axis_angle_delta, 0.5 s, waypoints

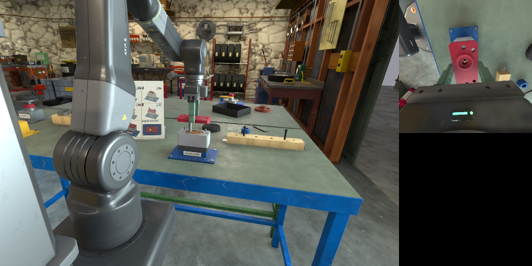R 437 -122 159, 0 0 -100, 100 -2 0, 58. Base. Camera -264 -262 367, 92 15 -36, 17 -98 2

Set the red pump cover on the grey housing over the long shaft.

position: -0.1 -0.1 -3.1; rotation: 0.04 0.11 -0.99 0.5; gripper: 4.6
base: 0.0 0.0 0.0
